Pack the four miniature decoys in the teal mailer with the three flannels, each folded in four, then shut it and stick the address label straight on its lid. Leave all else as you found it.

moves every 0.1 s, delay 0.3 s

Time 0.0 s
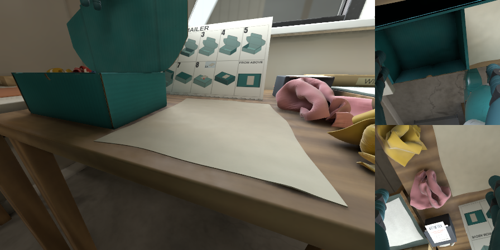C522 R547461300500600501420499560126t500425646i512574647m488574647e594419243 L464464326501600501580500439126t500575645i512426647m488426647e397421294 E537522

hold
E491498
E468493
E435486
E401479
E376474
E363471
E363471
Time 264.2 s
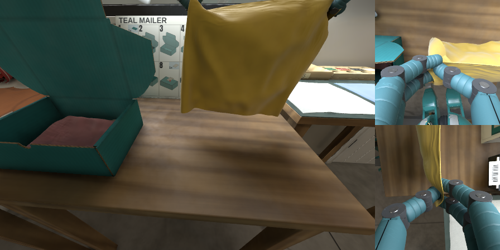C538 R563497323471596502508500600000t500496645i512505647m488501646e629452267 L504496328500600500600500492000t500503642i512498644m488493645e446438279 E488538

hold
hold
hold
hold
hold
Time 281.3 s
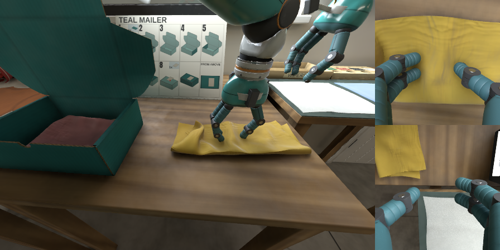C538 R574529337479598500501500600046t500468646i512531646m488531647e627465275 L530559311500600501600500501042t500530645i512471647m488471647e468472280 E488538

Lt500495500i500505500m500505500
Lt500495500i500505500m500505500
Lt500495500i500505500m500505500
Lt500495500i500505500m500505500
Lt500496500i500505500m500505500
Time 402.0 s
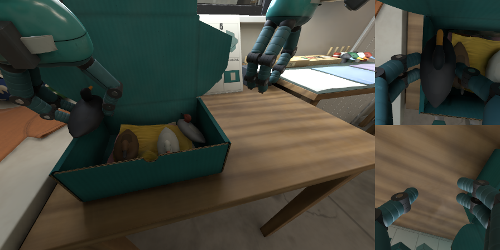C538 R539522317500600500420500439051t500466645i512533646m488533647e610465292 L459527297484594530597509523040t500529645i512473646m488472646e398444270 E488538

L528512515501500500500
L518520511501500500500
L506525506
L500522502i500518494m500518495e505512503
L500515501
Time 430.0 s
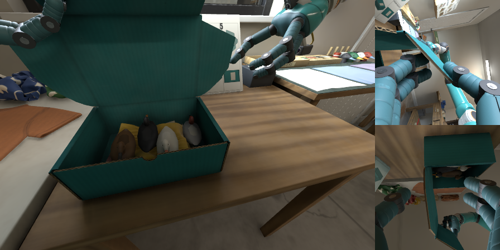C538 R531516327425564484521500402070t500456645i512542647m488543647e622473279 L458490301585491552506404473015t500516646i512482647m488485647e367493208 E488538

L501507499515500503500i500511497e511519498
L501507499514501503500
L501508499513501502500
L500508500511500502500i500512496
L500508500508500502500
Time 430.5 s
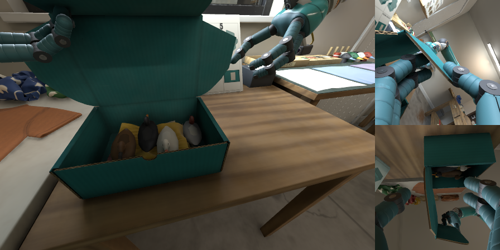C538 R531516327425564484521500402070t500456645i512542647m488543647e622473279 L458494300586482548512416447015t500516646i512483647m488485647e373505206 E488538

L500505501505500501500i500511496
hold
Lt500491496
L500501500
hold
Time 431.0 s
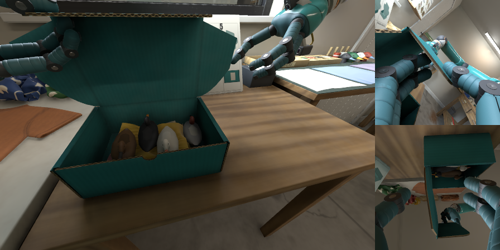C538 R531516327425564484521500402070t500456645i512542647m488543647e622473279 L458498300586477544514426434013t500515645i512485647m488485647e377513205 E488538

L500503500501500501500
L500506500502500501500
L499509500503500500500t500492497
L499510501503500500500t500493497i500507497
L499509502502500501500
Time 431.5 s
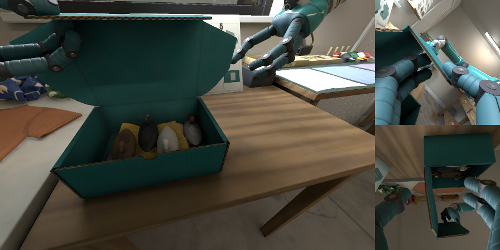C538 R531516327425564484521500402070t500456645i512542647m488543647e622473278 L458498300587477544514427433012t500515645i512486647m488485647e378513205 E488538

L499509502502500501500i500504498
L499509502t500495498i500502499
L499509502501500500500i500500499
L499506502i500499501
Lt500496499i500495502
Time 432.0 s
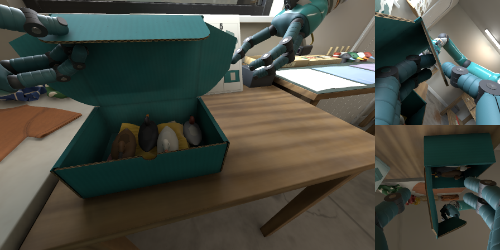C538 R531516327425564484521500402070t500456645i512542647m488543647e622473279 L458502300587476543515430430009t500514644i512491645m488485647e380516205 E488538

Lt500497499i500494503
L499502500
Lt500498499i500496501m500499500
L499500500t500501499i500496500m500497500
L500499499t500500499i500498500m500499500
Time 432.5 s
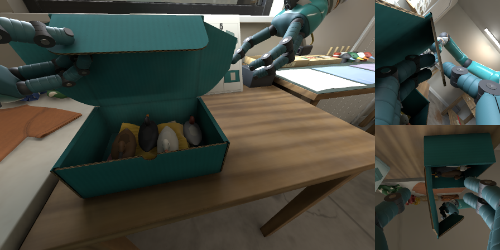C538 R531516327425564484521500402070t500456645i512542647m488543647e622473279 L458504301587475543515431429010t500514645i512488646m488485647e381517206 E488538

L500499498t500505500i500494500m500495500
L500499498t500502500i500498500m500498500
L500498498t500508500i500493500m500493500
L500498498t500503500i500498500m500498500
L500498498t500509499i500492500m500492500
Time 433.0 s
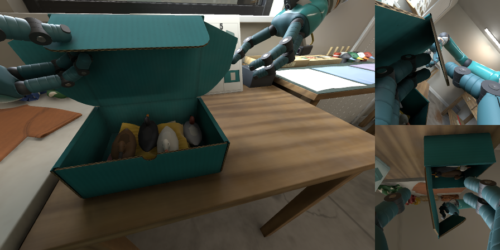C538 R531516327425564484521500402070t500456645i512542647m488543647e622473278 L458504301587475543515431430018t500518645i512483647m488483647e381517205 E488538

L501498498
L501499498t500506499i500495500
hold
hold
Lt500498500
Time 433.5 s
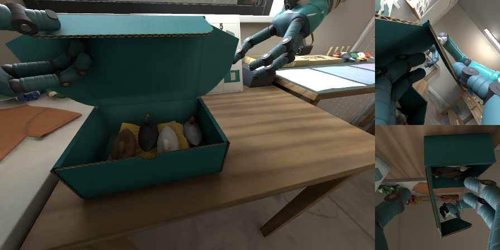C538 R531516327425564484521500402070t500456645i512542647m488543647e622473278 L458503300587475543515430430037t500529645i512475647m488475647e381517204 E488538

Lt500502501i500501500m500501500
L500499499497500499500t500498500i500503499m500504499
L499497498492500498500t500494499i500506498m500507498
L499495497488500498500t500490498i500507498m500508498
L499495497487500498500t500498500i500497500m500496500
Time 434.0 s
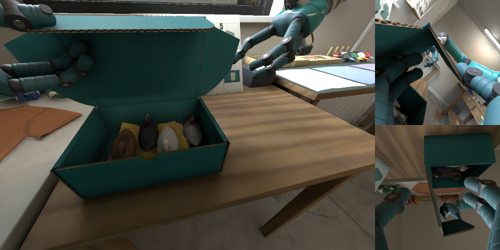C538 R531516327425564484521500402070t500456645i512542647m488543647e622473278 L458503299587475543515430430043t500533645i512473647m488473647e381517204 E488538

L499495498487500497500t500499501i500494501
L499494498486500497500
L499494498486500497500t500500501e486479501
L499493498486500497500
L498494498487500497500
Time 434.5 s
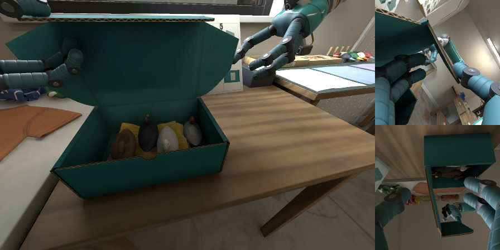C538 R531516327425564484521500402070t500456645i512542647m488543647e622473278 L458501298586481547512417445037t500529645i512475646m488475646e376510203 E488538

L498494499489500497500t500499500
L499497500492500498500
L500499500
hold
Lt500499499
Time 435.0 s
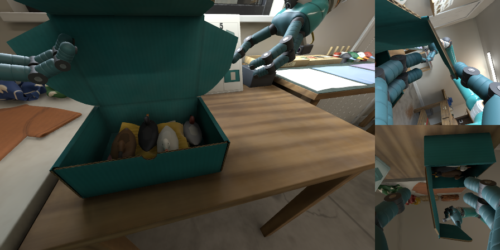C538 R531516327425564484521500402070t500456645i512542647m488543647e622473279 L457497297585488551507406467041t500530646i512472646m488472646e369500203 E488538

Lt500500499i500498500m500498500
L499497500496500499500t500502499i500497500m500497500
L498494499491500498500t500503499
L497493499487500498500t500503500
L495493499486500497500
L493492499486500497500
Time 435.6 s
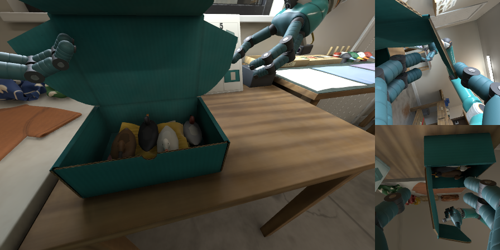C538 R531516327425564484521500402070t500456645i512542647m488543647e622473279 L457497298585490552506404472042t500530645i512471646m488471646e368497204 E488538

L490493500487500497500
L487493499488500497500t500499500
L484494498490500498500
L479495497490500498500
L475496496491500498500
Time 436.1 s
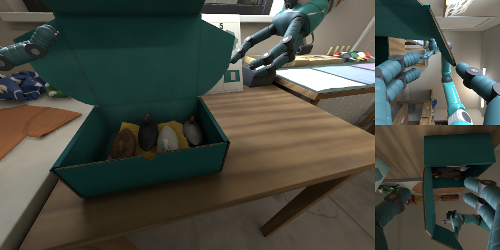C538 R531516327425564484521500402070t500456645i512542647m488543647e622473279 L454493297585499553501400496046t500533645i512469646m488469646e364484204 E488538

L475495496491500498500e497472489
L476495497491500498500e498471492
L484497499494500499500
L493499499
L499500500
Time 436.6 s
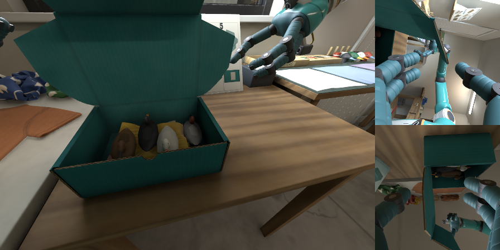C538 R531516327425564484521500402070t500456645i512542647m488543647e622473279 L443490295585505552497401515046t500532645i512469646m488469646e361470199 E488538

hold
Lt500501500i500499500m500499500
R498501500500503500500 L497501501497499499500
R495503499500506499500 L492502502494498499500
R492506498500509498500 L486503503490497499500
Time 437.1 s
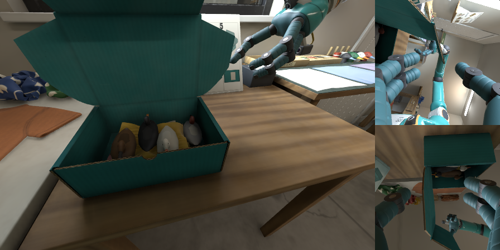C538 R531516327425564484521500402070t500456645i512542647m488543647e622473279 L439489295585507552496402520046t500532645i512469646m488469646e361465198 E488538

R490507498500511498500e504493496 L483504504487497499500
R488508497500512498500e503492497 L481505504485497499500
R487507496500511498500 L480505505485497499500
R487505495500508499500 L480505505485497498500
R488504495500504500500 L480505506485497498500
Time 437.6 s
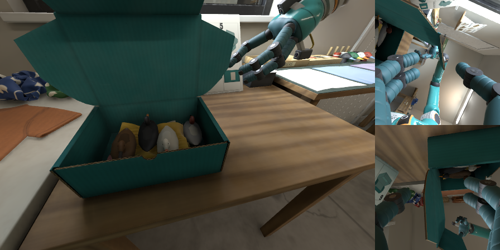C538 R527519326425566495507500400070t500456645i512542647m488543647e623472277 L432491297583515554493407536047t500533645i512469646m488469646e361459198 E488538

R488502494 L481506507485497500500
R489502494 L482507509485497501500
R491501495 L485508513485499502500
R494501497 L488509518486501504500
R497501496 L492510522488503506500
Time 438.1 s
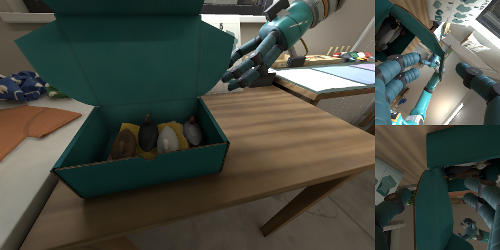C538 R521521324426567502497500400070t500456645i512542647m488543647e623471278 L422495300581528552489421560047t500533645i512469646m488469646e362452200 E488538

R500501494500501500500 L497511523490505507500
R502500492 L501511524491505508500
R502500492 L502511525492505509500
R502500491 L502511525493506509500
R502501491t500501500 L503512524494506509500
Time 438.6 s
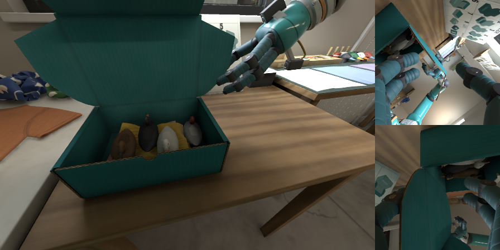C538 R519522321426567503496500400070t500455645i512542647m488543647e622471278 L418500310579546540499435576047t500533645i512469646m488469646e362460211 E488538

R502501490 L504512520495505508500
R501502489 L505513516496503506500
R500502488 L506512509497502503500
R500502488t500502500 L506509504
R499502489 L503505501
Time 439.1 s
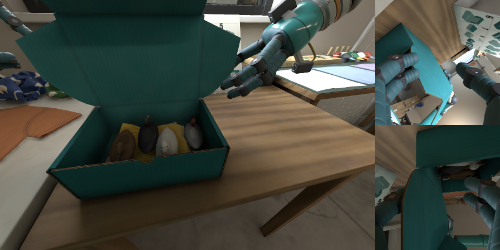C538 R519522316426567503496500400071t500455645i512542647m488543647e625469275 L419507322574561526516445582047t500533645i512469646m488469646e366466231 E488538

R498502490
R497502491
R497501491t500503500e499496501
R497501494 L500500500
hold
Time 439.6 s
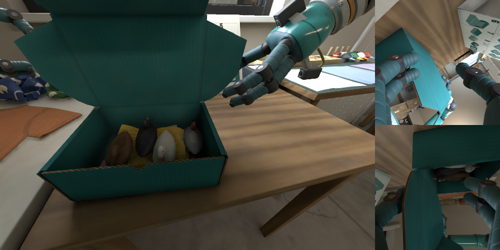C538 R519523311426567503496500400071t500455645i512542647m488543647e626468273 L421510324574563524518447583047t500533645i512469646m488469646e368468235 E488538

R500500499
Rt500502500
R500500500
hold
hold
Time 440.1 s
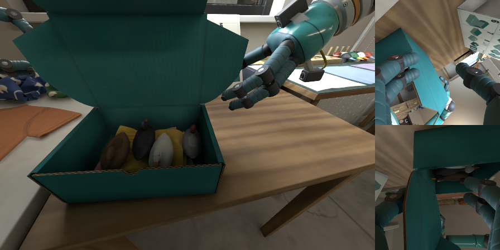C538 R518523309426567503496500400069t500456645i512542647m488543647e626467273 L421510324574563524518447583047t500533645i512469646m488469646e368468235 E488538

R501500503
R501500506t500501500
R502500510
R503499512t500499500
R503499513
R503499513
R503500513
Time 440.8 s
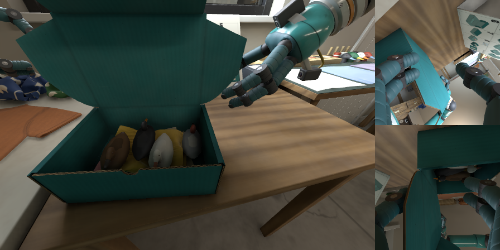C538 R519523311426567503496500400068t500457645i512542647m488543647e626468274 L421510324574563524518447583047t500533645i512469646m488469646e368468235 E488538

R503500513
R502500513
R501499514
R499499514
R499500514
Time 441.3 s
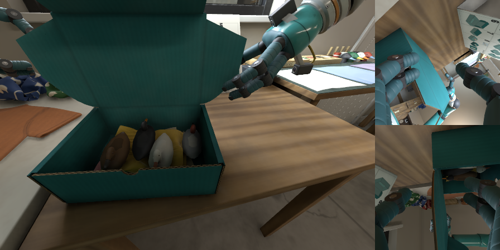C538 R520523318426567503496500400069t500457645i512542647m488543647e625470275 L421510324574563524518447583047t500533645i512469646m488469646e368468235 E488538

R499500513
R499500513
R498500513e494501507
R497500513
R498500514
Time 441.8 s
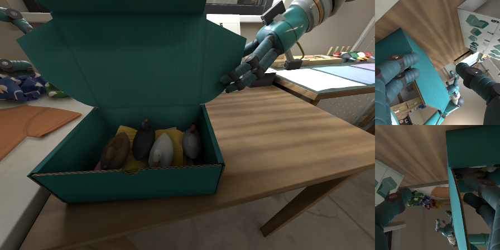C538 R520522325426567503496500400069t500456645i512542647m488543647e622472278 L421510324574563524518447583047t500533645i512469646m488469646e368468235 E488538

R498500514m500499500
R498500513
R498500513m500498500
R498500513
R498500512
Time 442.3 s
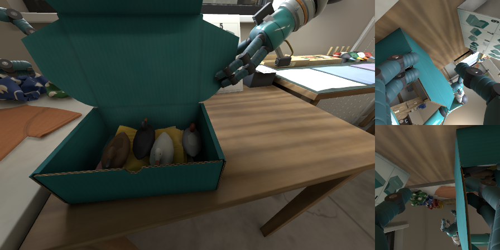C538 R519522333426567502496500400070t500456645i512543647m488544647e618474282 L421510324574563524518447583047t500533645i512469646m488469646e368468235 E488538

R498500509m500497500
R499500505
R500500503
Rm500497500
hold
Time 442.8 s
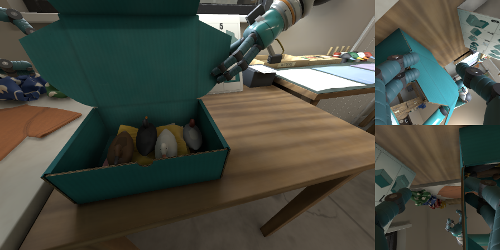C538 R518523339426567502496500400070t500456645i512543647m488544647e615477285 L421510324574563524518447583047t500533645i512469646m488469646e368468235 E488538

hold
R500500499 L499500500498498500500t500502500i500497500m500497500
R501500498 L498501499496495499500
R502500498 L498501499494492498500
R502500498 L497502498492491498500
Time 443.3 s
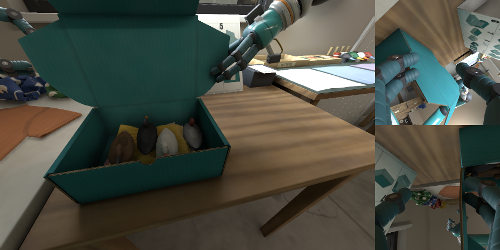C538 R518522339426567503496500400070t500456645i512543647m488543647e615477286 L421510324574563524518448583047t500533645i512469646m488469646e368468235 E488538

R502500497m500501500 L496501498491490498500
R502500497 L496501499490490498500
R502499497 L496501498491490498500
R502499497 L496502498491490498500
R502500496 L496502498491490498500
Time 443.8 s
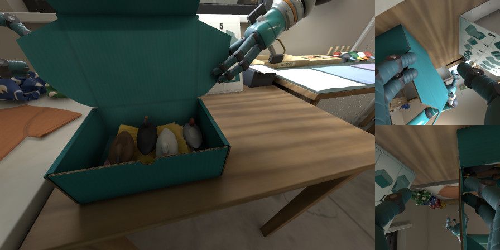C538 R519522338426567503496500400069t500456645i512543647m488542647e616476285 L419511323572564527502459591052t500535645i512466646m488466646e367466233 E488538

R502500497 L497501499491490498500
R502500497 L497501499491490498500
R502500497 L496501498491489498500
R503499497 L496501498491489498500e499491497
R505499498t500502500i500497500m500497500 L497501498492489498500t500502500i500499500m500499500
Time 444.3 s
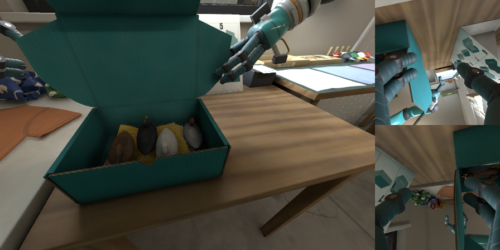C538 R520522336426567503496500400069t500456645i512543647m488543647e617476283 L418512322569566529484475596052t500535645i512466646m488466646e366464232 E488538

R507498498500501499500t500505500 L497501498492489499500
R509498498500503498500t500502500 L497501497493489499500
R512496499500504498500t500506500i500496500m500496500 L498498497495490500500
R515496500500504498500t500499500i500499500m500499500 L499498495496491501500
R517495501500505498500t500499500e509485492 L500497495498491502500
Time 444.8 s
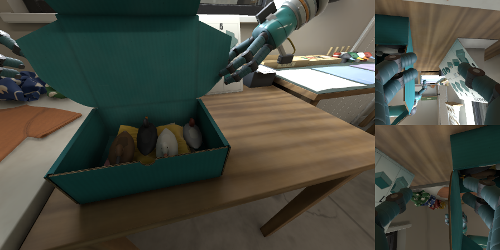C538 R523522335426568504495500400065t500459646i512541647m488541647e619475282 L416513321565569532464491593053t500536645i512465646m488465646e366461230 E488538

R517494502500505497500t500502500i500497500m500497500 L501497496499491502500t500501500i500499500m500499500
R515492503500506497500t500506500 L501497495499491502500
R512489505500507497500t500503500 L501496495498491502500
R505488507500508497500t500506499i500495499m500495499 L503497495498491502500
R498487508501508497500t500499500i500499500m500499500 L504497495498492501500
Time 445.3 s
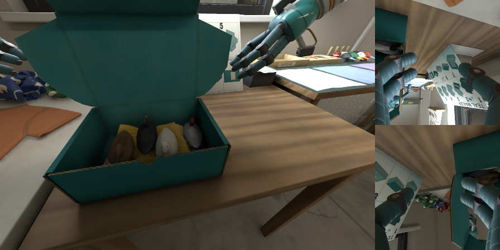C538 R531519336430571510486500401061t500461646i512538647m488538647e623467277 L415511319558572539448495585055t500537645i512465646m488465646e364456225 E488538

R494488508501507497500 L504498495499493501500
R494489507501506497500 L504498496499494501500
R495491506501504498500i500501500m500501500 L503498497499496501500
R497494504501503499500 L502499498500497500500
L501500499500498500500
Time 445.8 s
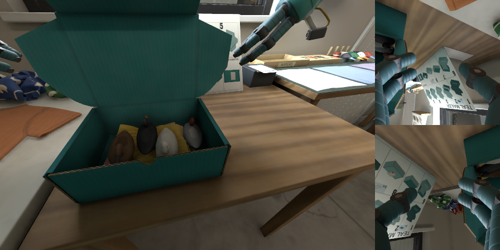C538 R532512340436574520473503404055t500464645i512535647m488535647e624462277 L417510316549574545436496577055t500537645i512465646m488465646e364451221 E488538

hold
hold
hold
R498501505495500499500 L501501508495500499500
R497503509491500498500 L501501514491500498500
R496503508493500498500 L502501512
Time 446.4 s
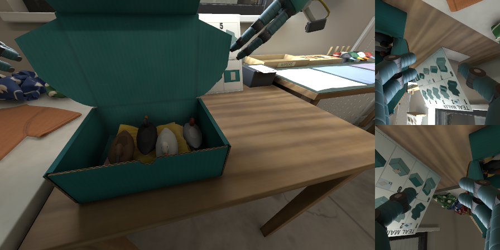C538 R531510341438575523469504405056t500463646i512536647m488536647e623461278 L417509316547575547433496574055t500537645i512465646m488465646e364450220 E488538

R497501504 L502501506498500500500
R498499499 L502500500
R498499497 L503499498
R498500497 L503500498
R498500497 L503500498
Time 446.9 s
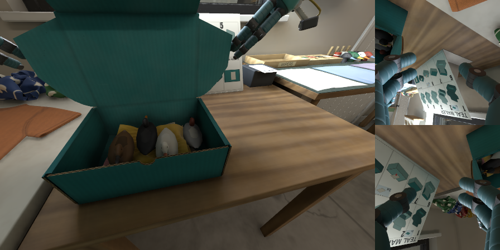C538 R530511343439578516469496405056t500463646i512536647m488536647e619463282 L418510320548578540433503574055t500537645i512465646m488465646e365452226 E488538

R499500495501500500500 L503499496501500500500
R499499494503500501500 L503499495502500500500
R500499493504500501500 L503499494503500500500m500499501
R500499492503500501500 L503499493503500501500m500498501
R500500491503500501500m500503501 L504499492504500501500m500497501
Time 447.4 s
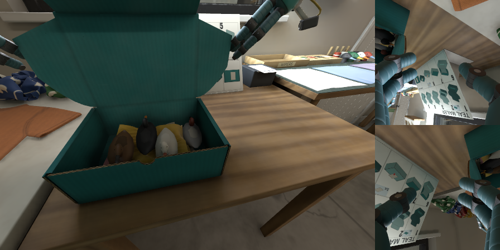C538 R529511342440578517469497405055t500463646i512536647m488535646e620463282 L420510319548578541433503574055t500537645i512465646m488465646e365451226 E488538

R500500490503500501500 L504500491m500496501
R500500489502500500500m500505501 L505500490502500500500
R499501489502500500500 L506500490502500500500m500494500
R498501489m500506500 L507500491
R497501489m500507500 L508500491m500492500
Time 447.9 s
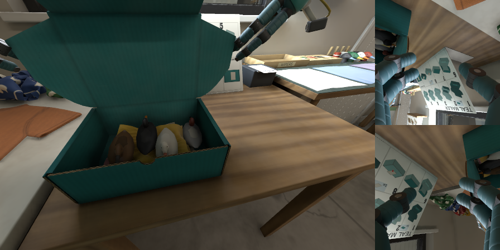C538 R530510338438576522469502405054t500463646i512536647m488533646e623461278 L421509315547576545433498574054t500537645i512465646m488467646e364450221 E488538

R496501489m500508501 L508500492m500490501
R495501489m500509501 L509500492
R495501489m500509501e501494498 L510501493m500490501
R495501491 L509501494m500492501
R496501493m500506500 L507500495
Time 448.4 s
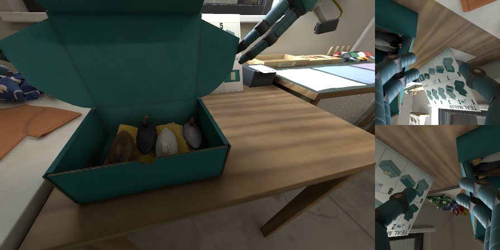C538 R530510333438575523470504405054t500463646i512536647m488533646e625459275 L423509310547575546433496574054t500537645i512465646m488468646e364448217 E488538

R496501494m500504500 L505501496
L503501498m500497500
Rm500502500 L502500499m500498500
Rm500501500 Lm500499500
Lm500500499
